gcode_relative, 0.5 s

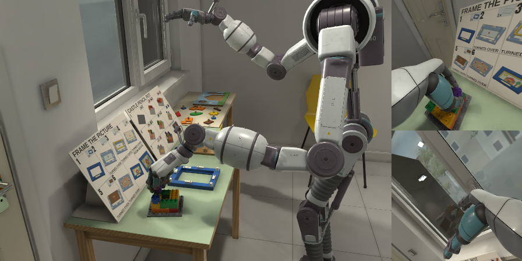R 822 -79 1347, 7 98 -21, 98 -3 19, 119, tips 21 -14 152, 30 130 154, 6 130 155. L 540 623 810, 32 -5 -94, -30 -95 -5, 16, tips 22 -33 153, 23 -82 155, 9 -56 78. Camera -134 1556 1510, 44 -81 -38, -89 -46 -3

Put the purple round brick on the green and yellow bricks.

T1 G91 G1 X0.0 Y0.1 Z0.0
T2 G91 G1 X-2.3 Y-4.3 Z26.9 A-1.3 B0.4 C-0.5 S25.4
T2 M100 (thumb) -0.4 8.2 0.2
T2 M100 (index) -1.2 -7.3 0.3
T2 M100 (middle) 0.0 1.0 6.1
